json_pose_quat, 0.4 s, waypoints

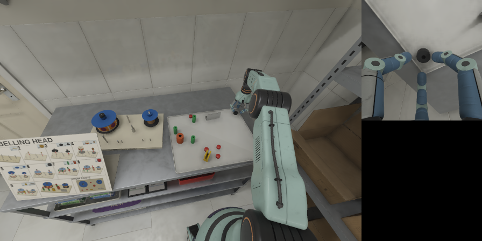R 619 -322 894, 0 0 -100, 89 45 0, 40, tips 0 -28 147, 24 14 147, -24 14 146. Base. Head -12 50. Camera 44 194 1564, 63 -14 -76, -21 -98 0
{"arm": {"position": [0.619, -0.322, 0.894], "rotation": [0.001, 0.523, 0.852, 0.002], "gripper": 0.040, "thumb": [0.000, -0.028, 0.147], "index": [0.024, 0.014, 0.147], "middle": [-0.024, 0.014, 0.146]}, "base": [0.000, 0.000, 0.000], "head": [-0.212, 0.865]}

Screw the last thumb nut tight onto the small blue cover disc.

{"arm": {"position": [0.622, -0.312, 0.864]}}
